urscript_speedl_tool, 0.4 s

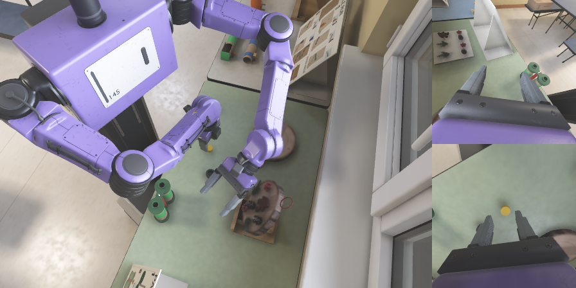R -52 964 548, -2 100 0, 50 1 87, 48. L -21 795 267, -63 57 -53, -64 0 76, 74. Base. Camera 1041, -2 87 49, 100 2 0

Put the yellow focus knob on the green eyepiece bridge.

speedl(in_tool([-0.001, 0.003, 0.001, 0.00, -0.01, -0.02]), a=5) # right
rq_move(124) # right
speedl(in_tool([0.000, 0.000, 0.000, 0.00, 0.00, 0.00]), a=5) # left
rq_move(55) # left
set_base([0.000, 0.000, 0.000])
